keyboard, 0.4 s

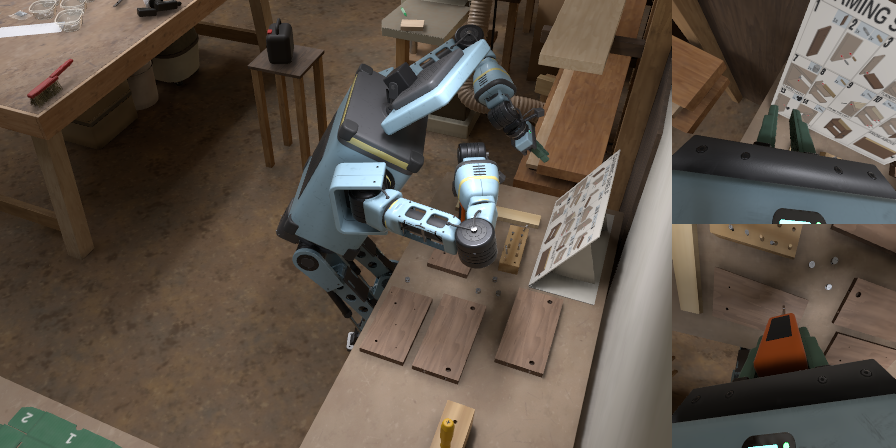R 319 1319 1459, 2 100 -1, 9 -1 -100, 42. L 604 1318 1715, 70 70 -12, -17 0 -99, 18. Base. Camera 2312, -3 68 73, 100 5 0

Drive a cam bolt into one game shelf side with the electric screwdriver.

R> r1 s1 x10
